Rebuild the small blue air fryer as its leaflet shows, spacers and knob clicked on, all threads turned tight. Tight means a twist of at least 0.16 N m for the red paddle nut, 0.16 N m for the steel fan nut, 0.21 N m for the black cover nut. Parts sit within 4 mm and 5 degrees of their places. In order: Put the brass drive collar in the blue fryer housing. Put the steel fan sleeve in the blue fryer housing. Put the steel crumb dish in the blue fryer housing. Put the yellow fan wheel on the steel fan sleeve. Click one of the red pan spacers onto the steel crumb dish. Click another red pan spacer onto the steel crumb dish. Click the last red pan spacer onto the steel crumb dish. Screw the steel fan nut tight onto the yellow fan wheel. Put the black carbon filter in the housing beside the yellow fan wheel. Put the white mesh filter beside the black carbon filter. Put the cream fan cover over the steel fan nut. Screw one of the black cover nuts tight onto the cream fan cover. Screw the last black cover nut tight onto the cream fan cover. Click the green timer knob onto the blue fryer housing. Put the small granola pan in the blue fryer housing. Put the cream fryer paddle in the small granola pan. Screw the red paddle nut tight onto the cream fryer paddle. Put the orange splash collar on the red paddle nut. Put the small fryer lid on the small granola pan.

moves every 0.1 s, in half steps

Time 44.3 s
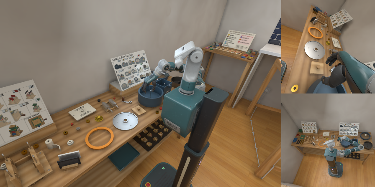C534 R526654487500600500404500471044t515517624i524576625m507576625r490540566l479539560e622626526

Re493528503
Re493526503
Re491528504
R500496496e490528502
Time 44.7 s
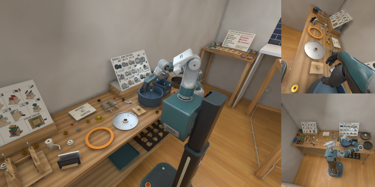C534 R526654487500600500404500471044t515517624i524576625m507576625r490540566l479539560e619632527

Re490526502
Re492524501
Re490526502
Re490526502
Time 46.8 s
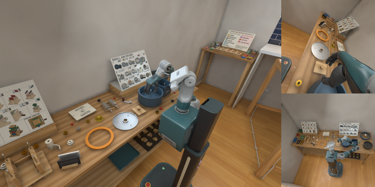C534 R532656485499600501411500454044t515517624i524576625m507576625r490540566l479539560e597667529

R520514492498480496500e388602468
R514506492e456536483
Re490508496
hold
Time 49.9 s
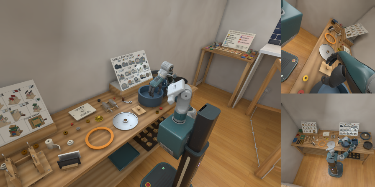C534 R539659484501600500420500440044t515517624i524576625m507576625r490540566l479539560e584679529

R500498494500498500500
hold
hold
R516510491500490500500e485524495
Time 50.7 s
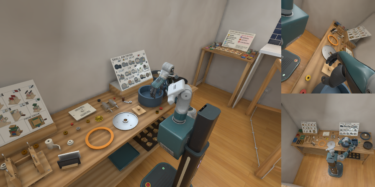C534 R541660483500600500424500436044t515517624i524576625m507576625r490540566l479539560e582683528

hold
B496497500
B486491500
B475483500
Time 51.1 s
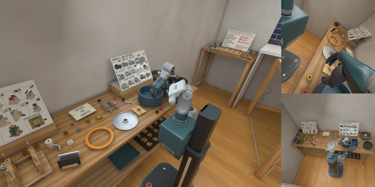C534 R545660482501600500424500435044t515517624i524576625m507576625r490540566l479539560e584683528

R507498495 B470479500
B475482499
B487491500
hold
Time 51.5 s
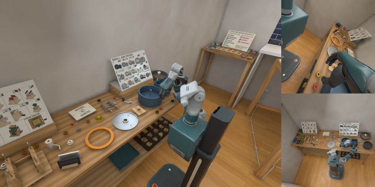C534 R557660480500600500423500436044t515517624i524576625m507576625r490540566l479539560e597683526

hold
hold
hold
hold
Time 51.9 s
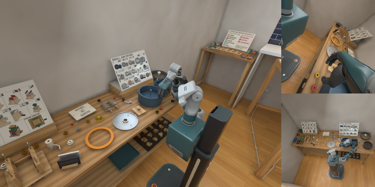C534 R555660480500600500424500435044t515517624i524576625m507576625r490540566l479539560e596683526

hold
hold
hold
R501494497
R501486497e504488500
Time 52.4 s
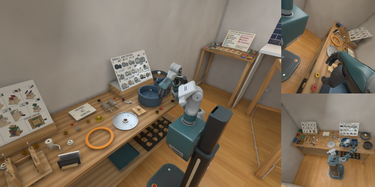C534 R555660480500600500424500436044t515517624i524576625m507576625r490540566l479539560e596682526

R500474496e504476500
R498466496e502470499
R499458498e502462499
R499450498e502454499
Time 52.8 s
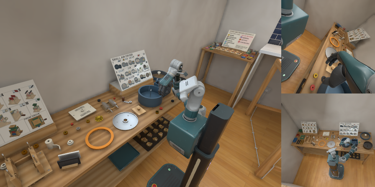C534 R555652480501600500424500436044t515517624i524576625m507576625r490540566l479539560e596675526

R500442496e500446500
R500442496e498446501
R501448497e500454500
R499454498e502458499
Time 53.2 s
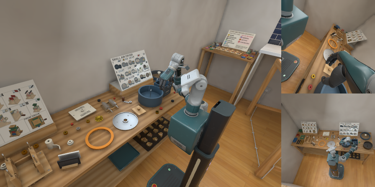C534 R555640480501600500424500436044t515517624i524576625m507576625r490540566l479539560e595664526

R498452496e502456499
R500452496e503456501
R500460496e502462499
R501460497e504464500
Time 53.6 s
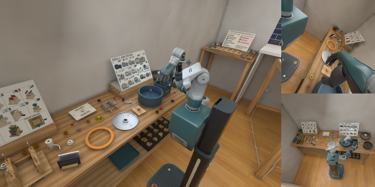C534 R555631480501600500424500436044t515517624i524576625m507576625r490540566l479539560e595655526

R501456497e502458499
R500454496e502456499
R498454496e502456499
R498452496e503456501
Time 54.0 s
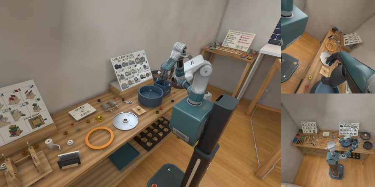C534 R555621480501600500424500436044t515517624i524576625m507576625r490540566l479539560e595645526

R501460497e504462500
R501462497e502464499
R501458497e502462499
R498452496e502456499
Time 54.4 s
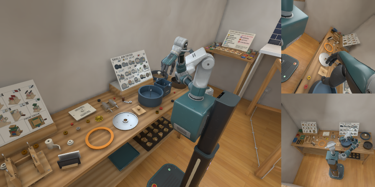C534 R555613480500600500424500436044t515517624i524576625m507576625r490540566l479539560e595636526

R498454496e504456500
R500454496e504456500
R500456496e504460500
R500462496e504466500
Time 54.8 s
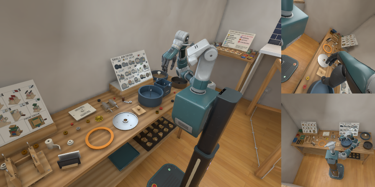C534 R555603480500600500424500436044t515517624i524576625m507576625r490540566l479539560e595627526

R501472497e506476500
R501484497e506484500
hold
R498498496
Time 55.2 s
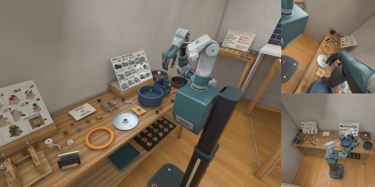C534 R555601480501600500424500436044t515517624i524576625m507576625r490540566l479539560e596623526

hold
hold
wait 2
R500498494
R498500490497500499500
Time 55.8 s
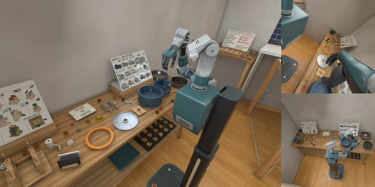C534 R555600480501600500424500436044t515517624i524576625m507576625r490540566l479539560e596623526

R497500486492500497500
R496502480488502496500e509508501
R493502473483502494500e516508502
R493502466480504493500e516508502
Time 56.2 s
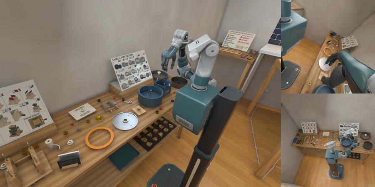C534 R554601475504599489423496437044t515517624i524576625m507576625r490540566l479539560e597623526

R491502463475504491500e513514501
R492502458469504489500e515516500
R490500454465506484500e522514502
R489496451460508482500e520516501
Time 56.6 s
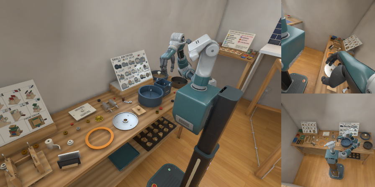C534 R553601466513594467420490441044t515517624i524576625m507576625r490540566l479539560e599625526

R490494448457508479500e522516500
R487490447453510474500e524520501
R485484448447512470500e530516501
R482480451443514465500e528522499
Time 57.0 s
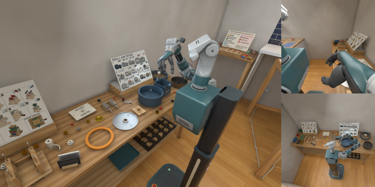C534 R550598454526572435413488452044t515517624i524576625m507576625r490540566l479539560e603628526

R478476457439516460500e532518498
R470472464436518455500e532520498
R463470474432520450500e533520497
R454470486428522445500e535520496
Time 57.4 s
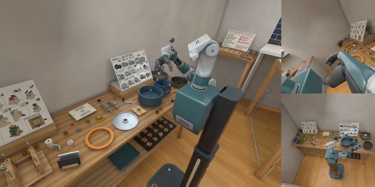C534 R544590447532523408405500467044t515517624i524576625m507576625r490540566l479539560e609631526

R444472501424524440500e537518496
R432480519422526435500e539518495
R422492536419528429500e538518493
R413512552416530426500e540516492
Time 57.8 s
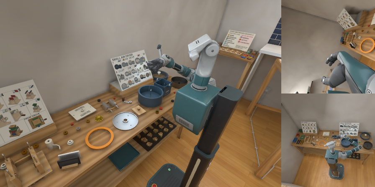C534 R528584453508457410408531477044t515517624i524576625m507576625r490540566l479539560e616635525

R409536567413532423500e542514492
R408564583412534421500e542512492
R415586599406534417500
R438576603398528418500
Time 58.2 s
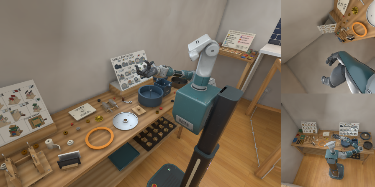C534 R507597474453422459430561464044t515517624i524576625m507576625r490540566l479539560e624638523

R470534586399514431500
R494496565404502448500
R504482552405496458500
R507484545407494462500
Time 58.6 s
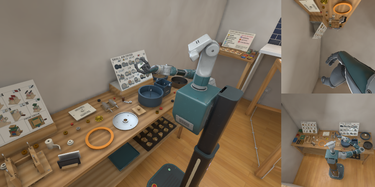C534 R505598491424436512451544425044t515517624i524576625m507576625r490540566l479539560e630634523

R509486539410492463500
R514486535411492467500
R518484527414492470500e526480496
R519484520417492471500e526482496
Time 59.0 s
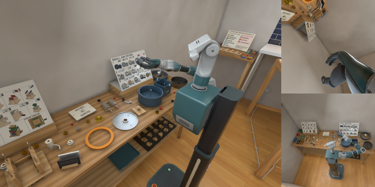C534 R507597499412471537460502408044t515517624i524576625m507576625r490540566l479539560e635629523

R522484513413490471500e526478494
R526484505413490473500
R522494500422492471500
R510526503430496461500
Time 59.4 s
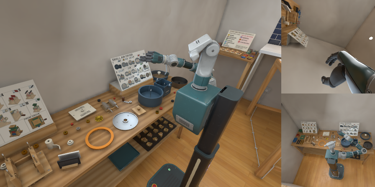C534 R512598501408516536461456419044t515517624i524576625m507576625r490540566l479539560e640624522

R497566508448500448500e499494503
R490596506467502440500e483502507
R496602500477500438500
R508596493482496440500
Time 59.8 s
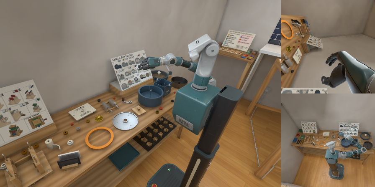C534 R512619503425560527441458431044t515517624i524576625m507576625r490540566l479539560e637623523

R518586486486492443500
R527578481487490447500
R530568477488490449500
R534558478489490453500
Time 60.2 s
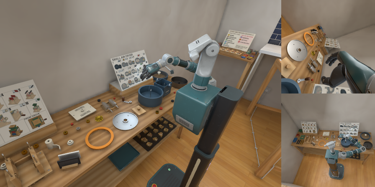C534 R519636499452586516433476429044t515517624i524576625m507576625r490540566l479539560e633623524

R538548476490488454500
R540540477490486459500
R539530480491486463500
R537524481494486468500
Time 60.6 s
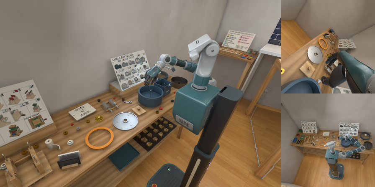C534 R528644494477597506436490424044t515517624i524576625m507576625r490540566l479539560e629623525

R534518482495488472500
R531516485494490474500
R527512487495490478500
R521506489497490482500
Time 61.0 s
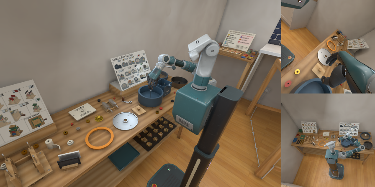C534 R535647492494600501441497419044t515517624i524576625m507576625r490540566l479539560e626623526

R518504491498492486500
R512502493498496490500
R509500494
R505500496499498498500
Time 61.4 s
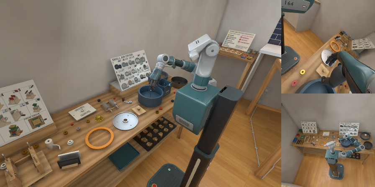C534 R538648491499600500443500418044t515517624i524576625m507576625r490540566l479539560e625622526

hold
hold
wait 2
R498498496
R497498497
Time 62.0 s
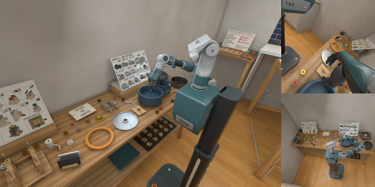C534 R538648491500600500444500417044t515517624i524576625m507576625r490540566l479539560e625623526

hold
hold
hold
R514516486
R526536474
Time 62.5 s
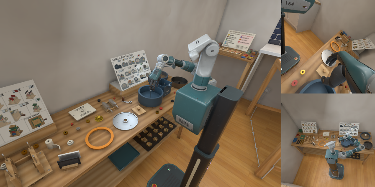C534 R538649490500600500444500417044t515517624i524576625m507576625r490540566l479539560e625623526

R536558466
R537576463
R532592468
R524600475502502499500
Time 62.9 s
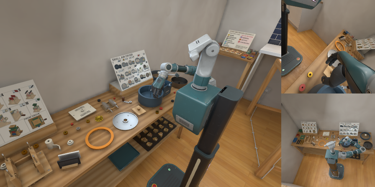C534 R546664484500600500444500417044t515517624i524576625m507576625r490540566l479539560e634628523

R514604486e525524488
R503602492500500500500e511524491
R500590496
R499576498
